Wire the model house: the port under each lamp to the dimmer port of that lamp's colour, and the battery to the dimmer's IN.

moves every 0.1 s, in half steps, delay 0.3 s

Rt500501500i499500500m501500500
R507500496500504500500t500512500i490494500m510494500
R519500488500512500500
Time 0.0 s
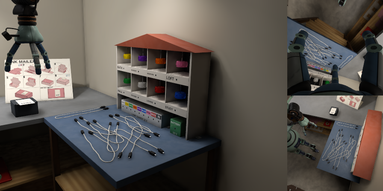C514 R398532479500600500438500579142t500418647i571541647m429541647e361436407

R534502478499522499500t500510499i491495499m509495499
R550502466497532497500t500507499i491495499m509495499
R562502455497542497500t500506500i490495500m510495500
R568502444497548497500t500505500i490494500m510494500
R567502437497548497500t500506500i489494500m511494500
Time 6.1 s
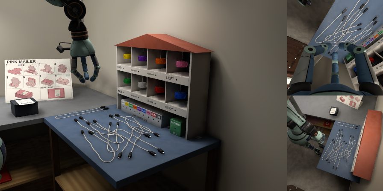C514 R448545493513597521576476560023t500481647i516510646m483510647e370437456

R539546525529578488500
R536544526524574490500
R536544526519572490500
R535542528514570487500
R536542531509572487500
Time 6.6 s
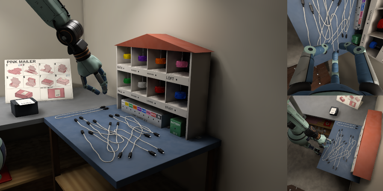C514 R460558500542586528591460486023t500481647i517510646m483510647e379440461

R536542531508570486500
R537546532506570485500
R539546533503572481500
R541548534502574480500
R544554537502578479500
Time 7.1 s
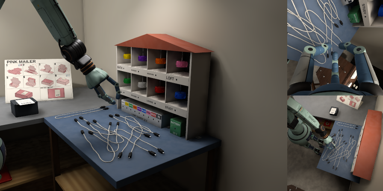C514 R471572507563578495552454428023t500481647i516510646m483510647e393449476

R547558539504580475500
R551562541507582474500
R552566542511570476500
R553566540510552481500
R546556532509528487500
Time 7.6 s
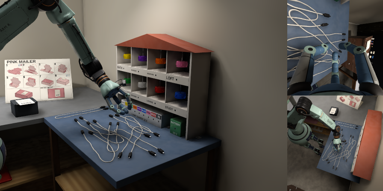C514 R482585514559567455486453413023t500481647i517510646m483510647e408476502

R533540523507508492500
R518520512
R507506504
R502500501
hold
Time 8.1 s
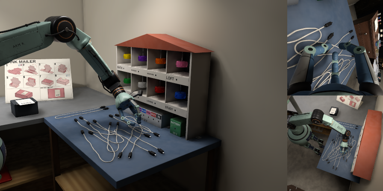C514 R492598522553564444460461417023t500481647i517510646m483510647e416498510

hold
R516506491500496500500
R534516480500492500500
R542526473500490500500
R542534473500490500500
R527534483
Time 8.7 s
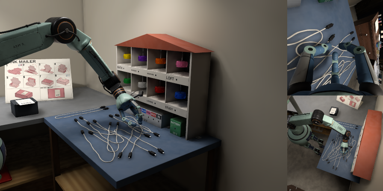C514 R496600520555564446462461416023t500481647i517510646m483510647e417499508

R513532493
R504528497501498498500
R501522498
R500514500
hold
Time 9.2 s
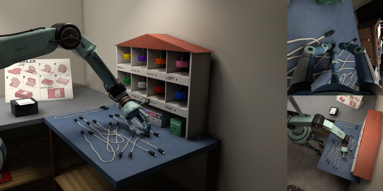C514 R502608516557564449466462414023t500481647i517510646m483510647e422505507

hold
R499508497m499498500
Rt500497501
hold
Rt500496502m498497500
hold
Rt500502501i496498500m503495500
Rt500503501m503496500
Rt500503501i496498500m503497500
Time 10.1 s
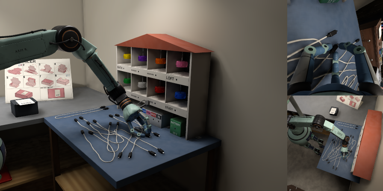C514 R503609516558564449466462414021t500483646i517510646m484510646e422506507

Ri496497500
Rt500498501i496497500m499499500
Ri496497500
Ri496497500
Ri495498500
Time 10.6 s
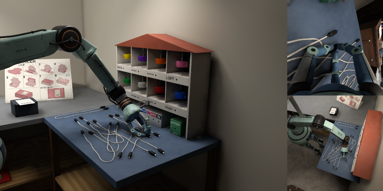C514 R502609516558564449466462414011t500487646i510506647m487509647e422506507

Ri495498500
Ri495497500
Rt500499501i499499500m500498500
Rt500503499i495497496m505496498
Rt500506498i492495494m507494496
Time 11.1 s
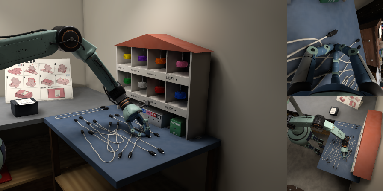C514 R502609516558564449466462414008t500486646i506503647m487509647e422506507

Ri491495494m508494495
Rt500506497i490494494m509493495
Rt500507497i489494494m509493495
Rt500508496i488493492m510492494
Rt500509496i487493492m511492494
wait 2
R500502500
R498490499501498503500
R499474497502494501500
R503460495501474498500t500507496i491495494m510493494
R505456491498454495500t500506497i494496496m508494495
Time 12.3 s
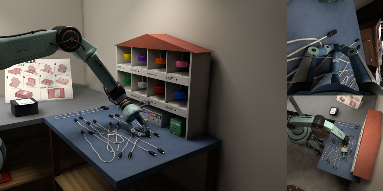C514 R502609516558564449467462414004t500488646i503502645m489508646e422505507

R507462490498444495500
R513474489500444496500
R519480490500444496500
R523486487500444496500
R523490487498444495500
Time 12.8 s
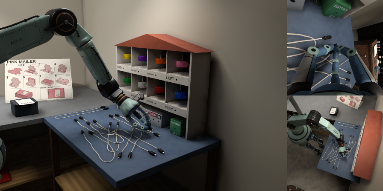C514 R505599514575561476501462407003t500488646i502501645m489508646e420488499

R525494488498446495500t500508496i492496495m510493494
R527498487500446496500t500509496i491495494m511492494
R530500487500448496500i490495494
R533504486500448496500
R536510488500452496500i491495494m511492493
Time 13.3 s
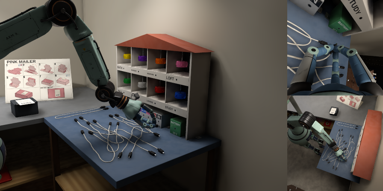C514 R511596512580558516545461420003t500488646i502501645m489508646e425482485

R542518489500458496500t500509495
R546524495500466496500
R543524505499480497500
R536518513501492498500
R521508511t500506497i495497497m508494496
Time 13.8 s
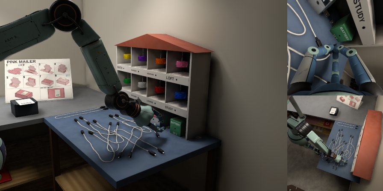C514 R521600510569556546571459443002t500488646i501501645m489508646e435490472

hold
hold
R500500500
hold
hold
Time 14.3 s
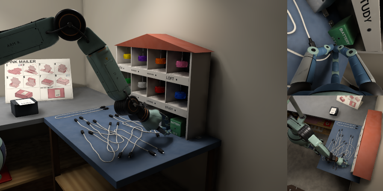C514 R526602512568555549573458446003t500487646i502501645m489508647e437494471

hold
R504500509502496496500
R509500516503494495500
R512502516
R510502510503500499500
R510500507
R511500506500498500500
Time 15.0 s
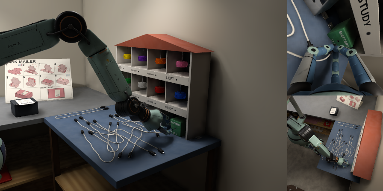C514 R528602515568553551573457447003t500487646i502501645m489508647e438497472

R512500502498490499500
R513502500500484500500
R509502505500496500500t500508496i494497496m510493494
R501502510500514500500t500509496i494497496m511493493
R499502515500526500500i493497496m512492493
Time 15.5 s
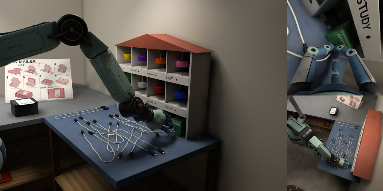C514 R530602516564552556577458452002t500487646i501500644m488508647e439499470

R499502515500526500500
R504504509500504500500t500509496
R512504499500482500500i495497497
R515504494500472500500
R513504493500474500500i494497496
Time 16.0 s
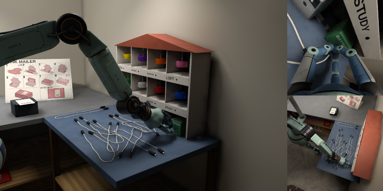C514 R530602517570552548571458443002t500488646i499499643m489508646e437498475

R503502499500494500500
R496500507500516500500t500499501i505503504m501498501
R495500513500528500500m502498501
R496500512500528500500m503497500
R501500503500506500500m505496500
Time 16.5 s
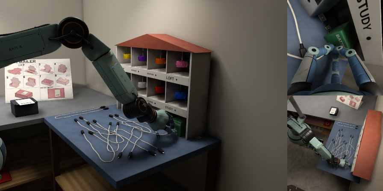C514 R531603517566552553575458449001t500488646i499499643m490507646e439500472

R506500494500482500500m505496499
R507502490500476500500m506496499
Rt500506498i495498497m506496496
R500500500t500510496i489495494m510493493
Rt500512494i486494491m514492490
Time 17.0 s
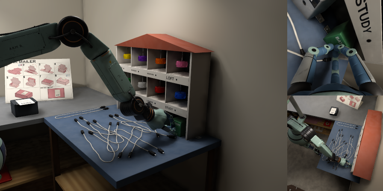C514 R532603518567552553574458448002t500487647i505501647m492505648e439500472

Rt500508496i489495493m511494493
Rt500500498i499501497m502499497
R500502500501500498500t500493500i509507499m493504499
R498502499503502495500t500491500i512508500m490505500
R488500493507504492500t500493501
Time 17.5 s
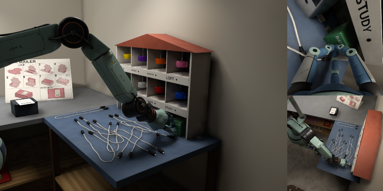C514 R532603518566552554575458449000t500490646i505501646m493504647e439500472

R475500487507504490500m495503501
R472500480508504489500
R474498481508504489500t500501500i500501500m500501500
R483498486507504492500t500501500
hold
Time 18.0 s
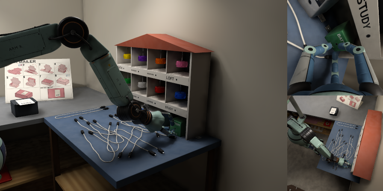C514 R528603515571544555570455445021t500481646i516509646m484509647e439500471

hold
hold
hold
R489494494t500499500i501500500m499500500
R482488488499502502500
R483484489498508504500
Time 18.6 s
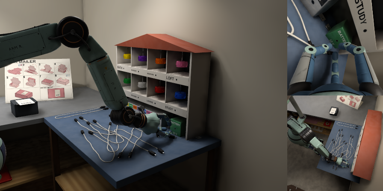C514 R526602513573540555568454442020t500482646i516509646m484509647e439500471

R486486492499516506500
R490488497497526510500
R494494499495532513500
R493496501495534513500
R494498499495534513500
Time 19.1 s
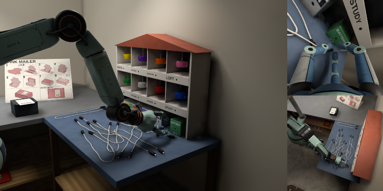C514 R522599510577545545563457435022t500481646i517509646m483509647e436493473

R494500499497534514500
R494500499497534514500
R495502502495534513500
R495506502495534513500
R491508500495530513500
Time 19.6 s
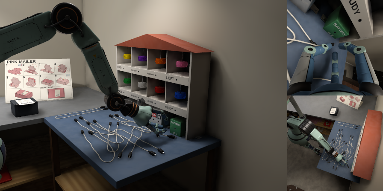C514 R521599509581555521547461421022t500481646i517509646m483509647e430488482

R489510499496524512500
R494508499499516506500
hold
hold
hold
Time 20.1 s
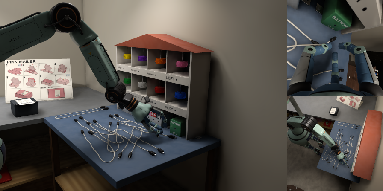C514 R518601509577564497529462412022t500481646i517509646m483509647e427488488

hold
R519502503500502500500
R537506507500504500500
R546514507500506500500
R542520507500506500500
R528524504
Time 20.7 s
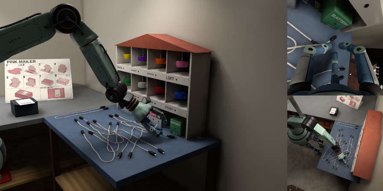C514 R521602509576564496528462412022t500481646i517509646m483509647e428491488

R513526500
R504524500
R503522499
R502512501
Rt500498501
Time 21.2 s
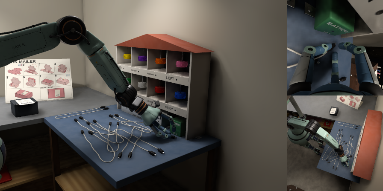C514 R529608510576565493525462411022t500481646i517509646m483509647e432500489

hold
R501506498
Rt500497502
Rt500496502
hold
Rt500495502
Rm498499501
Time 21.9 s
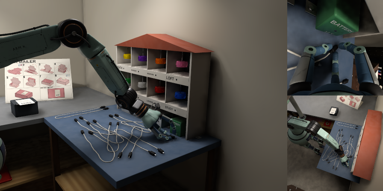C514 R529609510576564494525462411021t500483646i517509646m484510646e432501489

R501504498t500494502
R502502496
R504504497
R503506499t500495502
R503508499
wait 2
Rt500503501i496498500m504498500
Rt500504501
Rt500504500m505497499
Rt500502500i496498500m502498500
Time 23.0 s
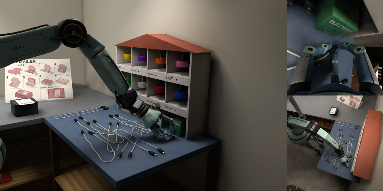C514 R529609510576564494525462411021t500482646i516509646m484509647e432501489

Rt500499500i496498500m500499499
Ri496498500
Ri496498500
Ri496498500m500499500
Ri496497500
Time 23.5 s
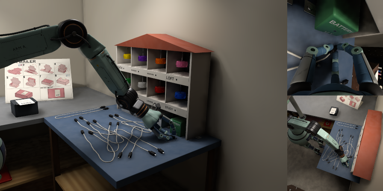C514 R529609510576564494525462411012t500486646i511506646m487508647e432501489

Ri496497500
Rt500501500i498499499m502498499
R498506499t500504498i494497496m507495496
Rt500508497i490495493m511493494
Rt500509496i489494492m512492493
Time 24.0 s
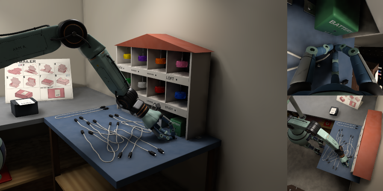C514 R530609510576564494525462411009t500485646i506504647m487508647e432501489

Rm511493494
Rt500507496i489494493
R498502499
hold
hold
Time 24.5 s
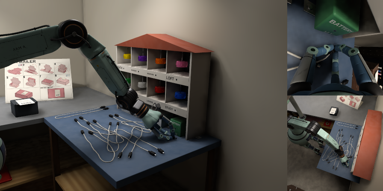C514 R530609510577564494525462411006t500487646i506503645m488508646e432501489

hold
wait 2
R496498498
R491486495500498500500
R488478493501488498500t500506498i493497496m508493495
R490478493502476496500t500504498i496499498m507494496
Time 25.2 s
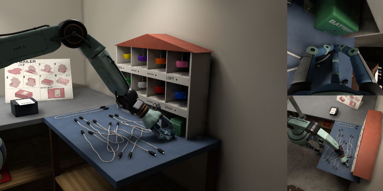C514 R529609510576564494525462411006t500487645i505503645m488508646e432501489

R492486493500468496500
R492490493500464496500t500505498
R494492494502464496500m507494496
R494492494502462496500
R493494496500462496500t500507497i495498497m508492495
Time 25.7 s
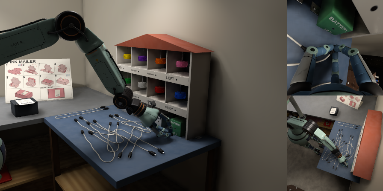C514 R527604508578561514545461420006t500487646i504502645m488508646e432494483

R492494498501464494500t500508496i493497496m510491494
R493494501503464495500m510491493
R491494500502462496500t500507496i495498497m509492494
R490494501502464496500t500508496i494497496m510491493
R489496508502466496500
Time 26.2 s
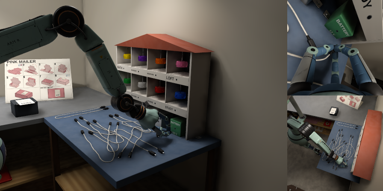C514 R525602509572558538565460436005t500487646i504502645m488507646e435492474

R499500515500476496500t500507497i496499498m508492495
R514506521t500505498i498500500m506493496
R517508518500496500500
Ri497499499
R502500501t500506497
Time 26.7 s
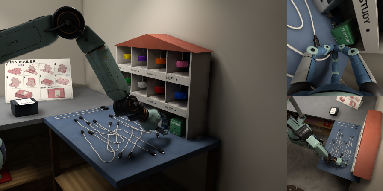C514 R524602512563555554577458453005t500487646i504502645m488507646e437494469

hold
hold
hold
R508502507505500496500
R517504511508500493500
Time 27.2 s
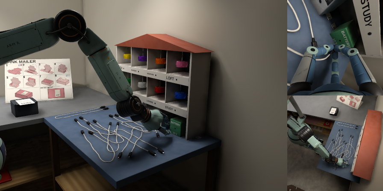C514 R525602513563555555578458453006t500487646i504502645m488507646e438495469

R517504511507500495500i498500499m507493495
R513500509
R510500507
R510500507
R509502505500496500500
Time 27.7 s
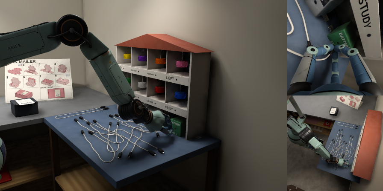C514 R528603515564551557577458451006t500487646i504502645m488507646e439499470

R509502505500494500500
R507500504500498500500
R504500505500506500500t499507496m508492495
R502502508500512500500t499508496i498499499m509492494
R503502511500514500500t499509496i497498498m511492494
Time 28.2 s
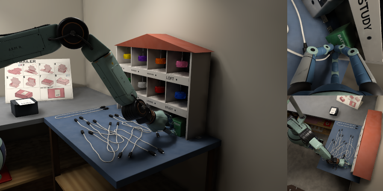C514 R530603517563551559577458453005t500487646i504502645m487506645e440501470

R505502507501502498500t499509496i496498498
R510502503499490497500t499509495
Rt499509495i497498499
R507502504500496500500t499509496
hold
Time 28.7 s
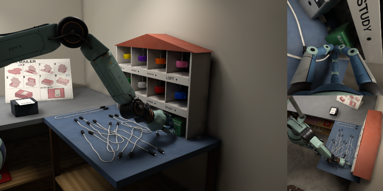C514 R531603517565550556576457451005t500487645i503502644m488506645e439501471

hold
Rt499510495m511491493
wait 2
R506502501500490500500t499509496i498499499m511492494
R509502500500484500500
R506502501500496500500
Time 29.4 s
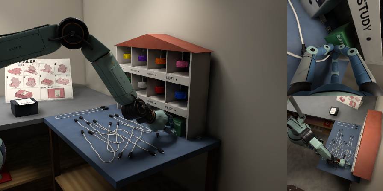C514 R531603517564550558577457452005t500487645i504502645m488506645e440501470

R502502508500514500500
R499502515500526500500t499510495m511491493
R499502515500526500500
R504502509500506500500
R509502500500482500500
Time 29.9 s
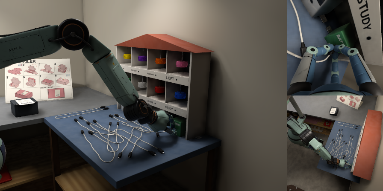C514 R531603517565550557576457451005t500487645i504502645m488506645e439501472

R512502495500472500500
R512504495500474500500
R508504502500494500500
R503502511500516500500
R498502517500528500500
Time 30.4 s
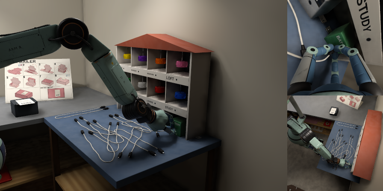C514 R531603517561551561579457456005t500487645i504502645m488506645e441503468

R499502515500526500500
R504502509500506500500
R509502500500486500500
R509504500501484498500
R508504502
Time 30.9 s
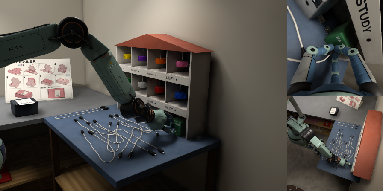C514 R531603518569551552572458446005t500487645i504502645m488507645e439500473

R506502506500498500500
hold
hold
R508502502500488500500
R511502501500480500500
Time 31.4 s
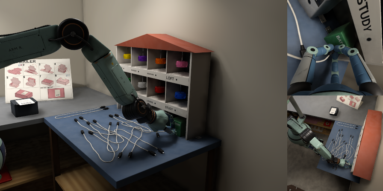C514 R532603518564551557576457452005t500487645i504502645m488506645e440502471

R509502505500496500500
R503502511500516500500
R500502516501526498500
R501502514501526498500
R505502507500506500500
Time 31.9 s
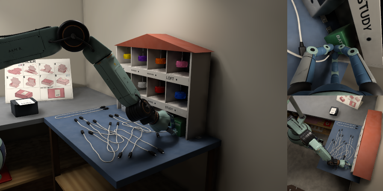C514 R532603517562551560579457455005t500487645i504502645m488506645e440502470

R508502502500482500500
R513502498500472500500t499509496
R514502496500474500500
R507502504500494500500
R503502511500518500500
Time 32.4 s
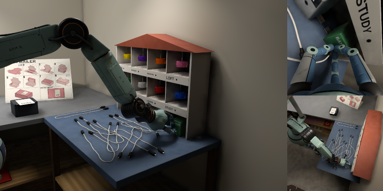C514 R532603518564550558577457452005t500487645i504502645m488506645e440503470

R500502516500528500500
R499502515500526500500
R504502509501506498500t499510495m511492494
R508502502501484498500
R509502500500484500500
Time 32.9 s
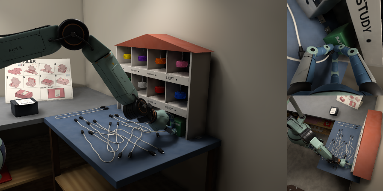C514 R532603518569551552573457446005t500488645i504502645m487506645e439501473

hold
R504502505
hold
hold
R503502504t500504498i499499500m506496497
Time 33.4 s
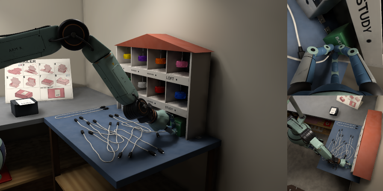C514 R532603518565551557576457452004t500488645i503502645m487506645e440502471

R502500501t500501500i499500500m501500500
R500502500504502497500t500498500i502501500m498501500
R495502497505504496500t500497500i504502500m497502500
R484502491506508494500
R476498485507510492500
R474498481507508490500i507504501m500499500
R476500482507508492500t500499500i507505501m501499500
